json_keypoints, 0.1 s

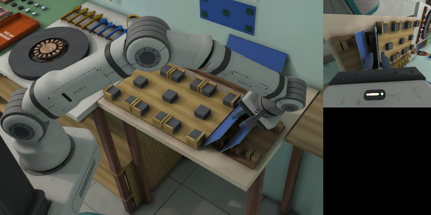R 255 -539 107, 28 55 -79, 36 70 61, 22. Base. Camera -527 -578 962, 67 23 -71, 22 -97 -11
{"arm": {"points": [221.3, -605.0, 201.8, 247.6, -554.3, 94.1, 262.7, -524.6, 120.1]}, "base": [0.0, 0.0, 0.000]}

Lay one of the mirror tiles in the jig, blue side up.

{"arm": {"points": [226.3, -595.2, 189.3, 254.0, -541.9, 83.9, 266.3, -517.7, 105.1]}}
